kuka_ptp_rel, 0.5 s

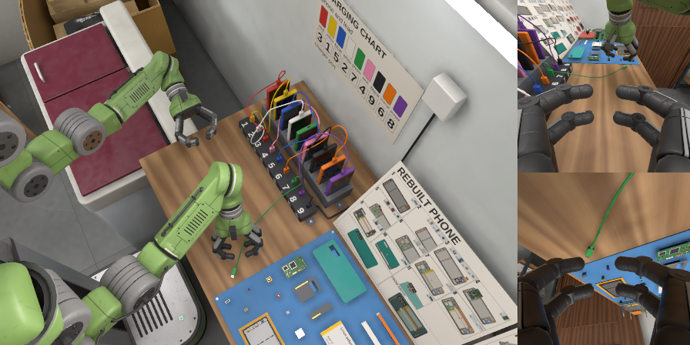R joints -20 -20 82 39 46 -161 107, 436 -169 72, -14 -46 -87, 92 -39 6, 33, tips 19 -28 131, 18 20 131, -18 22 131, -18 -20 131. L joints 25 -6 71 21 130 -146 48, 495 147 141, 2 -96 -27, -100 -2 0, 24, tips 18 20 130, 18 -20 130, -18 -19 131, -18 20 131. Torso joints 735. Base. Camera 366 -433 1172, 19 37 -91, 87 -49 -2

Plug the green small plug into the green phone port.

R: PTP_REL {A1 6.10, A2 -2.45, A3 8.42, A4 -11.60, A5 5.72, A6 2.84, A7 12.07}
R: GRIP(20.6)
R: SET_thumb({thumb_x 0.0, thumb_y 6.8, thumb_z 0.0})
R: SET_index({index_x 0.0, index_y -2.9, index_z -0.3})
R: SET_middle({middle_x 0.0, middle_y -2.7, middle_z -0.5})
R: SET_ring({ring_x 0.0, ring_y 1.8, ring_z 0.0})
L: GRIP(24.1)
